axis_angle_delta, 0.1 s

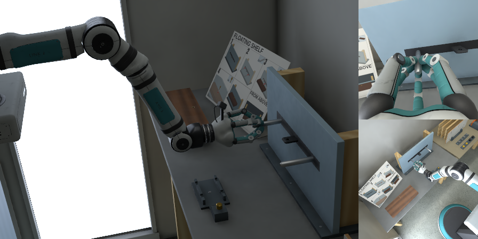R 861 32 170, 100 0 0, 0 -47 -88, 15, tips 0 -16 146, 15 -5 146, 9 13 146, -9 13 146, -14 -5 146. Base. Camera 401 -1422 1002, 13 88 -46, 98 -19 -9

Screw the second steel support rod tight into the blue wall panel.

position: 0.0 0.0 0.0; rotation: -1.00 -0.01 0.00 25.7; gripper: 2.8; thumb: 0.0 -0.7 0.0; index: 0.7 -0.2 -0.1; middle: 0.4 0.5 0.0; ring: -0.5 0.6 0.0; little: -0.7 -0.2 0.0
base: 0.0 0.0 0.0
